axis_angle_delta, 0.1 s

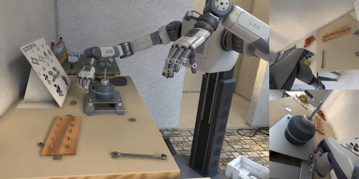R 634 -209 30, 10 11 -99, 62 77 14, 7, tips 14 31 106, 18 63 108, 7 44 74, -10 41 66, -21 39 60. L 546 315 257, 0 0 -100, -100 4 0, 96, tips 15 12 123, 21 -106 124, 4 -106 125, -13 -107 122, -28 -104 102. Base. Camera 1067 816 414, -55 -78 -31, -83 55 6

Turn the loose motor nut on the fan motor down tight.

right position: -1.1 0.8 0.0; rotation: 0.96 0.22 0.17 0.3; gripper: 0.7; thumb: 0.5 -0.1 0.0; index: 0.0 0.0 0.0; middle: 0.0 0.0 0.0; ring: 0.0 0.0 0.0; little: 0.0 0.0 0.0
left position: -0.1 0.0 0.1; rotation: 0.02 -1.00 0.04 0.1
base: 0.0 0.0 0.0
